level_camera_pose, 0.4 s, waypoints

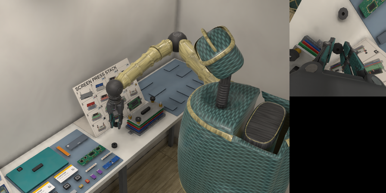R -141 1223 1416, 0 100 0, -98 0 18, 27. Base. Camera 1306, 1 59 81, 100 -1 0
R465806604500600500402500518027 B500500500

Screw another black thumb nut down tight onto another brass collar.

R470798610501600501418501442018
